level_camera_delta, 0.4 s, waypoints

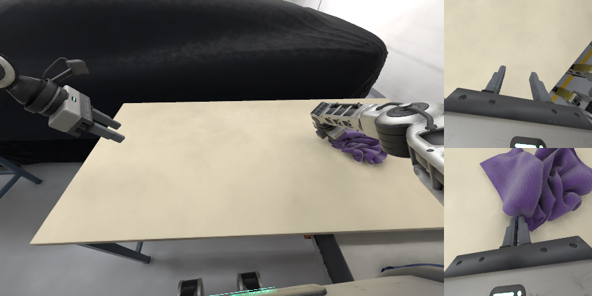R 494 495 494, 64 76 15, 36 -12 -93, 4. L -280 282 307, 42 87 26, 53 0 -85, 50. Base. Head -6 49. Camera 708, 0 75 66, 100 0 0

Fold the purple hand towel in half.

R490430494505490502499 L501500500 E500500
